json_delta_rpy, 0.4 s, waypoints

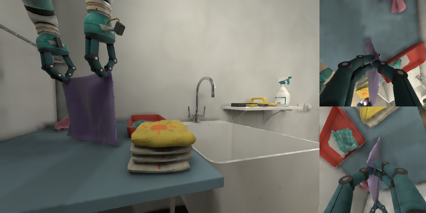R 554 157 253, 30 8 -95, -87 43 -24, 0, tips 0 -6 145, 12 8 145, -12 7 148. L 636 348 250, 16 -17 -97, 89 -40 22, 0, tips 0 8 145, 12 -7 144, -12 -5 146. Base. Head -3 3. Camera 194 -5 158, 100 -5 -5, -5 -100 0

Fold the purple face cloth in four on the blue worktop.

{"right": {"position": {"x": -29.0, "y": 12.8, "z": -24.3}, "rotation": {"roll": 0.6, "pitch": 0.3, "yaw": 0.0}, "thumb": {"thumb_x": 0.0, "thumb_y": 27.6, "thumb_z": -18.2}, "index": {"index_x": 0.0, "index_y": -21.1, "index_z": -11.0}, "middle": {"middle_x": 0.0, "middle_y": -25.7, "middle_z": -14.7}}, "left": {"position": {"x": -28.6, "y": 13.8, "z": -23.1}, "rotation": {"roll": 0.1, "pitch": 0.0, "yaw": -0.1}, "thumb": {"thumb_x": 0.0, "thumb_y": -29.4, "thumb_z": -18.8}, "index": {"index_x": 0.0, "index_y": 18.2, "index_z": -8.9}, "middle": {"middle_x": 0.0, "middle_y": 20.5, "middle_z": -12.1}}, "head": {"pan": 0.1, "tilt": 0.1}}
